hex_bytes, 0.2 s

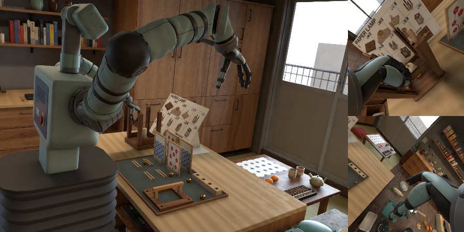R 182 139 896, 0 100 0, 85 0 53, 81, tips 13 -10 103, 18 89 104, 3 89 105. L -183 517 1688, -3 99 -10, -84 -8 -54, 1, tips 13 -33 104, 18 -46 104, 4 -46 102. Base. Camera 664, 2 27 96, 100 -8 0

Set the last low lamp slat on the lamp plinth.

8008008008008008000008008008008008008008008008007E87E596C800800800FFF800800800800800800800800800800800800
